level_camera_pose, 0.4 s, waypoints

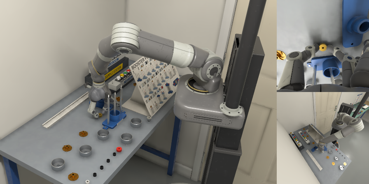R -145 1019 1412, 2 100 3, 64 -3 76, 21, tips 0 -23 175, 30 120 161, 0 21 177, -30 118 162. Base. Camera 1903, 3 53 85, 100 -6 0
R464755603502600503564497576021t500500500i500500500m500500500r500500500 B500500500

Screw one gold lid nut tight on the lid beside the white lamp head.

R464753603502600503564496577006t500507498i500487509m500488496r500491507
